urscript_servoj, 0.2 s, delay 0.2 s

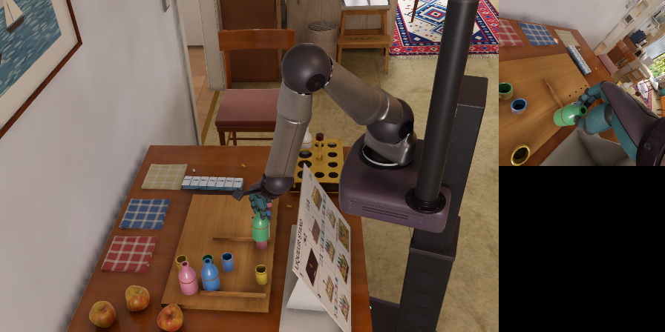R joints -56 49 -19 127 104 -24 -15, 382 109 188, 0 0 -100, 68 -73 0, 15, tips 15 33 124, 24 63 125, 6 62 125, -10 41 57, -22 41 52. Torso joints 837. Base. Camera -72 1106 1200, 34 -72 -61, -92 -38 -7
servoj([-0.9789, 0.8535, -0.3361, 2.2125, 1.8199, -0.4104, -0.2678])
rq_move(216)
set_thumb([0.015, 0.033, 0.124])
set_index([0.024, 0.063, 0.125])
set_middle([0.006, 0.062, 0.125])
set_ring([-0.010, 0.041, 0.057])
set_little([-0.022, 0.041, 0.052])
set_torso([0.837])
set_base([0.000, 0.000, 0.0000])

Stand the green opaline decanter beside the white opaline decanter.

servoj([-0.6727, 0.8179, -0.3778, 2.3686, 0.9670, -0.4078, 0.2627])
rq_move(255)
set_thumb([0.016, 0.049, 0.118])
set_index([0.022, 0.054, 0.122])
set_middle([0.006, 0.054, 0.122])
set_little([-0.021, 0.041, 0.052])
set_torso([0.838])
set_base([0.000, 0.000, 0.0001])
